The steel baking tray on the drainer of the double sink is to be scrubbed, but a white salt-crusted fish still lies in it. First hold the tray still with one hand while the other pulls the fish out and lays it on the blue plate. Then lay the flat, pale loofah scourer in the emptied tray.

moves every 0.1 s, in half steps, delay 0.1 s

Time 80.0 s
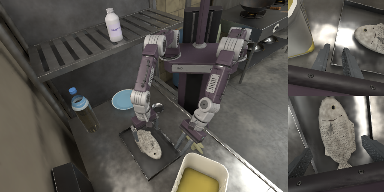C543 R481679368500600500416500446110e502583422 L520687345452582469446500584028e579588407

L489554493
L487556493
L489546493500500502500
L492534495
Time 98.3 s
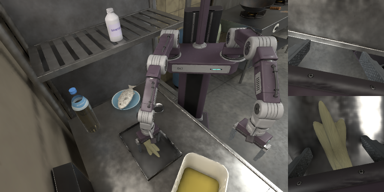C543 R482705366495600503416498446110e503605417 L591680341500600500446500584110e603586398

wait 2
R502492502
R502480502
R501460506
R503434510
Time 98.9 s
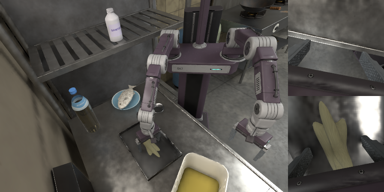C543 R482704366495600503416498446110e503604417 L591680341500600500446500584110e603586398

R508418521
R514412538
R519416550
R520424556
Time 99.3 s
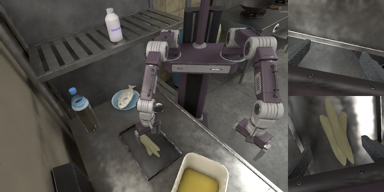C543 R483688370495600503416497446110e504586420 L591680341500600501446500584110e603586398

R517442550
R512462535
R508480521502500500500
hold
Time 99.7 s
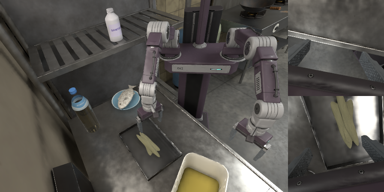C543 R487676379495600502416497446110e506570427 L591680341500600500446500584110e603586398

hold
R500498502
hold
hold
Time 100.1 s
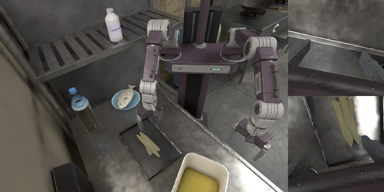C543 R487675380495600503416497446110e506569427 L591680341500600500446500584110e603586398

hold
L502498502
hold
hold
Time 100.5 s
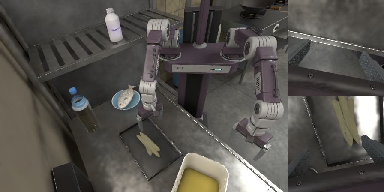C543 R487675380495600503416497446110e506569427 L591680341500600500446500584110e603586398

hold
hold
